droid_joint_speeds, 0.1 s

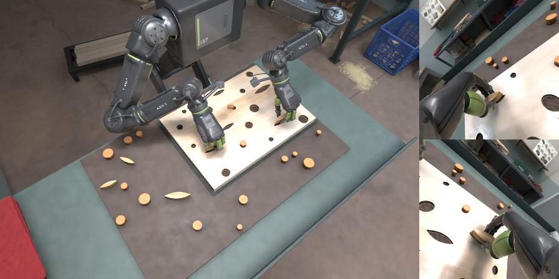R joints 23 47 -28 141 29 -99 52, 388 -209 70, 3 0 -100, 100 -1 3, 17, tips 15 31 124, 24 63 126, 6 64 125, -10 43 56, -22 42 51. L joints 80 32 -92 121 40 -89 91, 448 62 70, 3 0 -100, -100 0 -3, 9, tips 15 -36 124, 24 -60 125, 6 -59 125, -10 -43 56, -22 -41 51. Torso joints 385. Base. Camera 785 -522 937, -41 30 -86, 59 81 0

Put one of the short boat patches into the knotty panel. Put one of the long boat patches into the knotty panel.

[-0.04, -0.04, -0.06, -0.04, -0.16, -0.04, 0.11, 0.97, 0.000, 0.000, 0.000, 0.000, 0.000, 0.000, 0.000, 0.000, 0.000, 0.000, 0.000, 0.000, 0.000, 0.000, 0.000, 0.00, 0.00, 0.00, 0.00, 0.00, 0.00, 0.00, 1.00, 0.000, 0.021, 0.010, 0.004, -0.010, 0.006, 0.002, -0.009, 0.002, 0.000, 0.000, 0.000, 0.000, 0.000, 0.000, 0.000, 0.000, 0.000, 0.00]
